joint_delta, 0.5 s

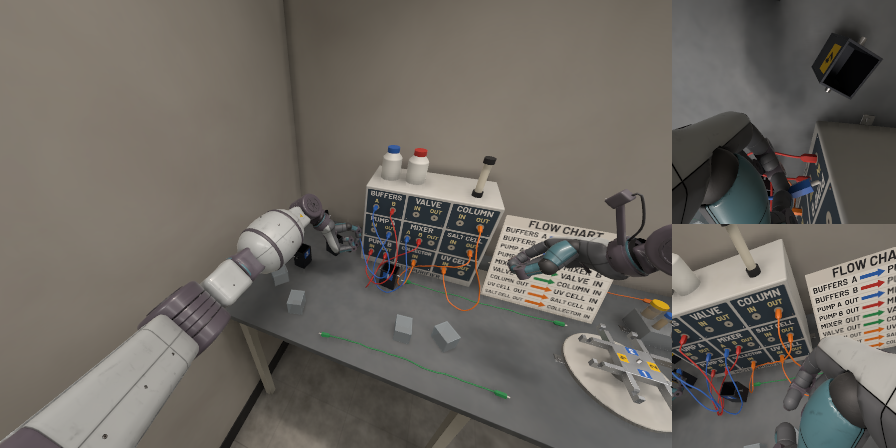R joints 7 49 30 128 69 -90 78, 514 -418 1136, 19 73 -66, 72 -56 -41, 6, tips 24 39 133, 26 77 135, 9 54 93. L joints 71 8 -51 52 -96 72 -47, 863 -149 961, 17 -97 -18, 25 -14 96, 0, tips 26 -48 134, 29 -64 136, 9 -56 77. Torso joints 541. Base. Camera 152 -6 1537, 81 -6 -58, -7 -100 0

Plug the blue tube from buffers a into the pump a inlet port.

R499500499500499500500501t500500500i500500500m500500500 L489472497501476472405501t500486493i502513492m500500501 B500500500
